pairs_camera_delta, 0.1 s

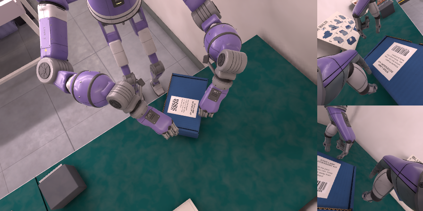R 36 89 726, 32 49 81, 78 35 -52, 27, tips 15 17 125, 15 75 126, 7 44 74, -10 40 66. L 182 13 779, 11 36 92, 51 -82 26, 18, tips 15 -23 124, 15 -70 125, 6 -44 74, -10 -40 66. Base. Camera 830, -10 -38 -92

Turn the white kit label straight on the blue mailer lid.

R: position x=-6 y=+20 z=-10 rotation rx=+2.7 ry=-4.5 rz=-0.1 grip=-1 thumb thumb_x=+0 thumb_y=+0 thumb_z=+0 index index_x=+0 index_y=+0 index_z=-1 middle middle_x=+0 middle_y=+0 middle_z=-1 ring ring_x=+0 ring_y=-1 ring_z=-1 | L: position x=+3 y=+1 z=+5 rotation rx=+0.5 ry=+0.2 rz=-0.3 grip=-1 thumb thumb_x=+0 thumb_y=+0 thumb_z=+0 index index_x=-1 index_y=+0 index_z=+0 middle middle_x=+0 middle_y=+0 middle_z=+0 ring ring_x=+0 ring_y=+0 ring_z=+0 | base forward=+0 left=+0 turn_left=+0.0
